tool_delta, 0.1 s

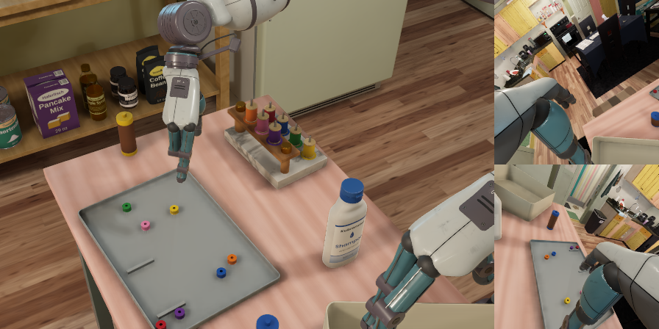R -103 854 955, 2 100 -2, -15 -1 -99, 84, tips 21 -14 152, 22 128 153, 9 54 93. L 203 554 395, 0 100 0, 88 0 47, 119, tips 22 14 152, 30 -130 154, 6 -130 154. Base. Camera 1886, 1 68 73, 100 -2 0

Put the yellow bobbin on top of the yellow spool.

R485512504502498500499t500500500i500501500m500500500 L500500501500500500500 B500500500
